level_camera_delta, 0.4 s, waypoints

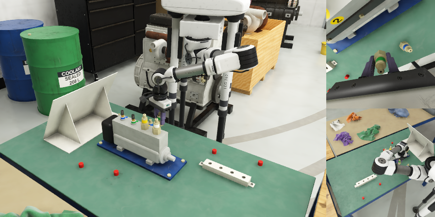R -8 690 1127, -1 100 0, -64 0 77, 32. Base. Camera 809, 1 48 87, 100 -1 0

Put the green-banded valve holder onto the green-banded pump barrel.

R472434480500417500468
